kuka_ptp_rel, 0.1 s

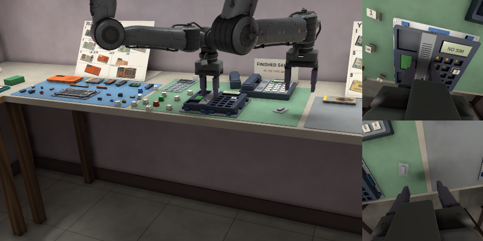R joints -22 -12 25 116 -33 -92 5, 272 -310 101, 0 0 -100, 0 -100 0, 71. L joints -7 5 -43 95 9 -86 35, 291 20 47, 0 0 -100, 1 -100 0, 37. Torso joints 576. Base. Camera -986 -480 494, 83 41 -38, 42 -91 -6

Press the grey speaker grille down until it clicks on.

R: PTP_REL {A1 -0.05, A2 0.00, A3 -0.04, A4 0.01, A5 0.00, A6 0.02, A7 0.04}
L: PTP_REL {A1 -0.08, A2 0.08, A3 0.06, A4 0.19, A5 -0.01, A6 -0.09, A7 -0.04}
